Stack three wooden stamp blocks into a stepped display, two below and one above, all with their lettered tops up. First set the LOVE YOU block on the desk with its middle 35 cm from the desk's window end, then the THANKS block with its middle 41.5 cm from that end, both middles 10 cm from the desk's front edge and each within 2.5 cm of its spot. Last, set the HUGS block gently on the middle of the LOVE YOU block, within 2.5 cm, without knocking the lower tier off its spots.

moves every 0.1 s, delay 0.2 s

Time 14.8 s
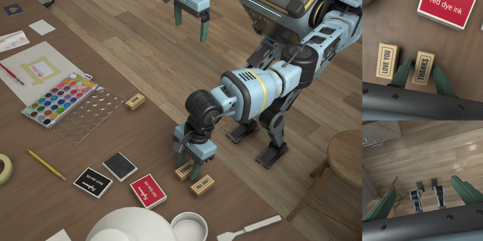C547 R507662495500600500435500576110e479623566 L503704388483597485435500576050e577651440

hold
R497500505 L500488500
R494500511 L499477502500499500500
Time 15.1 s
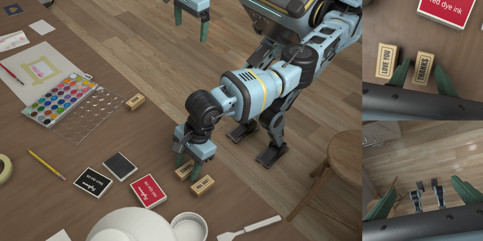C547 R507662495500600500435500576110e479623566 L503704388483597485435500576050e577652439

R491500518 L492471515499498501500e504482499
R488500523 L484474529497498502500e508480496
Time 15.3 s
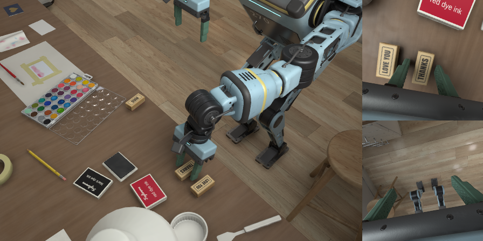C547 R506662497500600500435500576110e478623568 L503700388483597485435500576050e576649440

R486500526 L479481538497498503500e506483498
R485500528 L476488544497497504500e501488501
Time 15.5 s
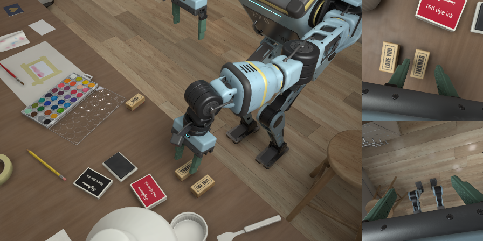C547 R504662501500600500435500576110e475624573 L501694393482597484434500575050e578645439

R485500528 L476494545497497503500e496490506
R485500527 L475497546497497503500
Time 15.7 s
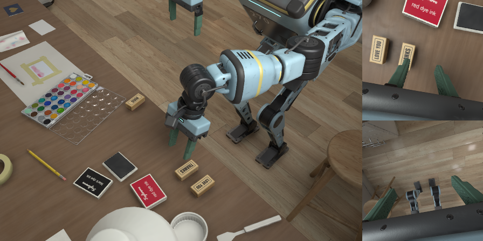C547 R501662507500600500435500576110e473624579 L496690401480596481433501574050e579642439

R487500523 L475498546497497503500
R489500519 L475499546497497504500
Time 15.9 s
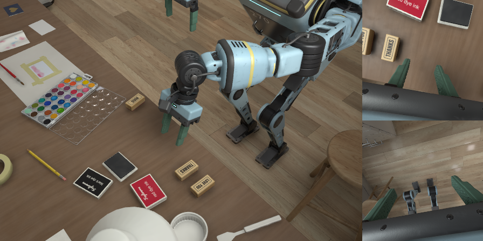C547 R497662513500600500435500576110e471626585 L490689411478595478431501572050e576640441

R492500516 L475500546497498504500
R494500513 L475502546497498503500
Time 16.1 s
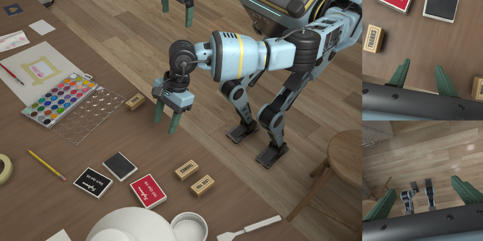C547 R495662518500600500435500576110e470627590 L485689421476594475429501571050e573640444

R496500507 L475504545496497503500e478498525
L476505544496497504500e478498526
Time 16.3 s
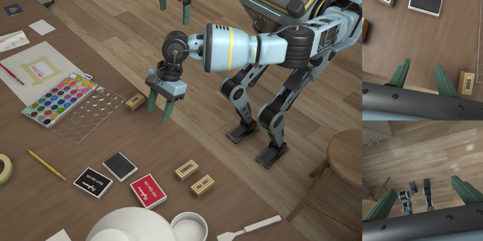C547 R493662521500600500435500576110e469627593 L479689431474592472428501570050e569640449

L478507540497497504500e482500525
L482511534497497503500
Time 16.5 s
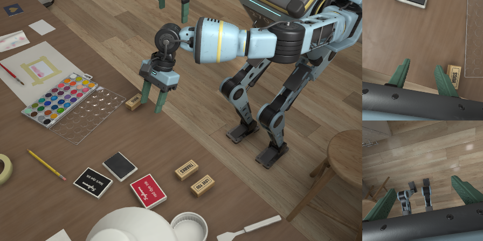C547 R492662522500600500435500576110e469627593 L473690441472591468426501568050e564639455

L486514523497498503500
L491514513497498503500
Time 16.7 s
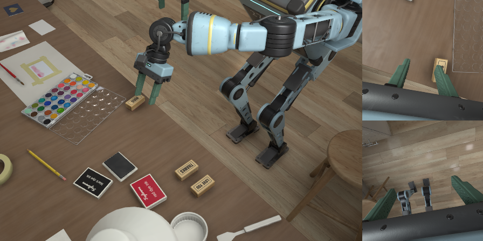C547 R492662522500600500435500576110e469628593 L469692450471589466425501566050e560640460

L497510506
Re501496502 L499503502499500501500
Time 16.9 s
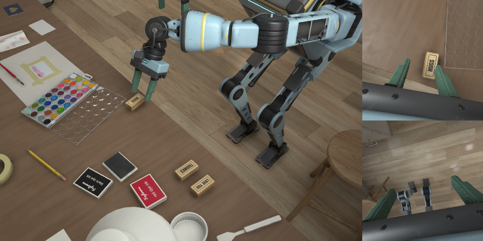C547 R492662522500600500435500576110e469628593 L466695454469588463424500565050e558642462

L500500500
hold
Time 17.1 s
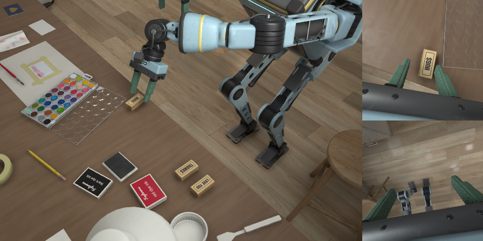C547 R492662522500600500435500576110e469627593 L465696455469587462423500564050e558642463

L500501500
L495502502501499500500
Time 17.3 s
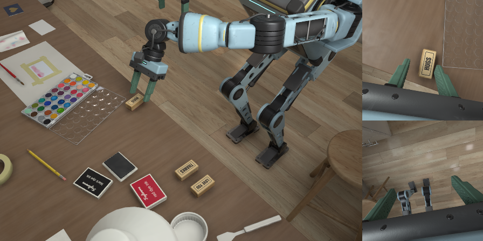C547 R492662522500600500435500576110e470627594 L465696455468587461423500564050e558642463

L491504504501498500500
L492508502
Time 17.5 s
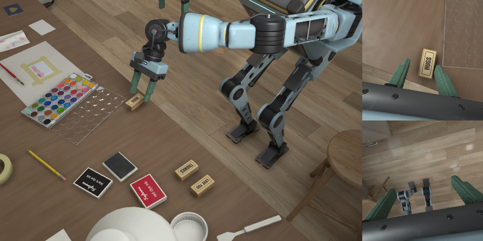C547 R492662522500600500435500576110e470627594 L465697455468587462423500564050e557642464

L494512497
L496511495
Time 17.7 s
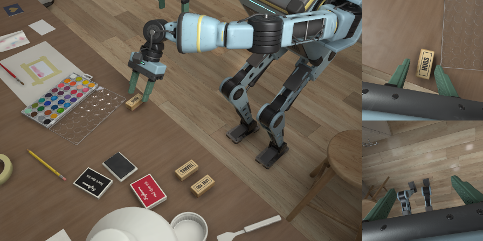C547 R492662522500600500435500576110e470627593 L463698456469587462422500563050e556644466

L497507497
hold
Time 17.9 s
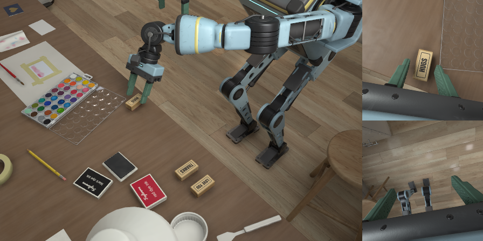C547 R492662522500600500435500576110e470627593 L462701455469587462422500563050e555646467

L500501500
L500501500500500500460
